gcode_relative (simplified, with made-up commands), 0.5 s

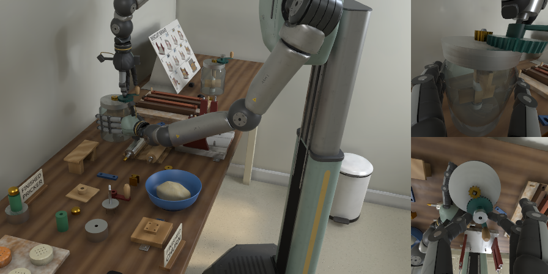R 592 -174 195, -3 -1 -100, -11 -99 2, 27, tips 0 -23 144, 23 79 145, 0 22 146, -23 79 145. L 627 -166 87, 61 -79 -9, -79 -61 1, 126, tips 0 76 145, 23 -74 146, 0 -74 147, -23 -74 146. Base. Camera 475 1311 792, -11 -88 -47, -99 10 6

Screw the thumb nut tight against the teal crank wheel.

T1 G91 G1 X1.1 Y-1.0 Z1.1 A0.1 B-1.0 C47.0 S32.2
T1 M100 (thumb) 0.0 -2.3 0.6
T1 M100 (index) 0.0 15.0 -9.8
T1 M100 (middle) 0.0 1.3 0.5
T1 M100 (ring) 0.0 18.8 -12.8
T2 G91 G1 X0.3 Y0.4 Z-0.1
